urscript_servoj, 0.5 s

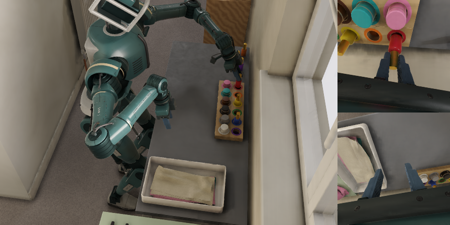R joints 112 79 -92 144 -82 92 -120, 303 -263 202, 21 2 -98, -9 100 0, 46. L joints 78 42 -83 99 60 -72 50, 569 171 93, 46 -7 -88, 16 99 1, 16. Torso joints 374. Base. Camera 491 -1268 1399, -12 65 -75, 98 19 0
servoj([1.9483, 1.3842, -1.5973, 2.5145, -1.4321, 1.6102, -2.0941]) # right
rq_move(148) # right
servoj([1.3543, 0.7354, -1.4444, 1.7195, 1.0409, -1.2517, 0.8661]) # left
rq_move(217) # left
set_torso([0.374])
set_base([0.000, 0.000, 0.0000])

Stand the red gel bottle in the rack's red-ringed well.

servoj([1.3349, 0.7327, -1.4509, 1.7127, 1.0223, -1.2340, 0.8702]) # left
rq_move(255) # left
set_base([0.000, 0.000, -0.0001])
